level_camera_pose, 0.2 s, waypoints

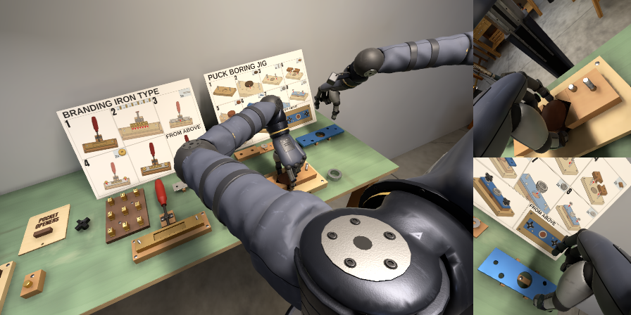R 281 448 722, 0 100 -1, -43 1 90, 47, tips 15 4 124, 15 88 126, 6 44 74, -10 40 66, -22 39 60. L 106 531 481, 4 100 -3, -41 5 91, 35, tips 14 -12 124, 15 -80 126, 7 -45 63, -10 -43 56, -22 -42 51. Base. Camera 1454, -6 67 74, 100 9 0
R570612431500600499457501590047t500500500i500500500m500500500r500500500l500500500 L526633370504600497459505591035t500500500i500500500m500500500r500500500l500500500 B500500500

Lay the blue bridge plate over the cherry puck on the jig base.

Ri500499500 L526633370504600497459505591040t500504500i500496500m500501506r500504505l501503504
